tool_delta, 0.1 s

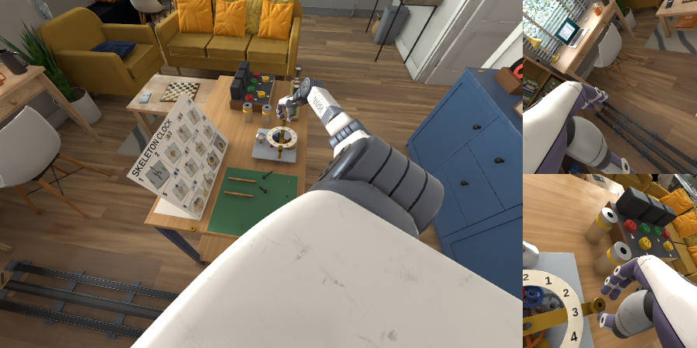R 109 628 758, 0 100 0, -64 0 77, 23, tips 12 28 124, 24 65 125, 6 65 125, -10 41 66, -22 39 60. L -477 244 113, 0 100 0, 78 0 -62, 96, tips 15 12 123, 21 -106 124, 4 -106 125, -13 -107 122, -28 -104 102. Base. Head -52 55. Camera 737, 0 82 57, 100 0 0

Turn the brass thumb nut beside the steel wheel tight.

R513500500500500500503t504497501i500499500m500500500r500500500l500500500 L499500500 B500500500
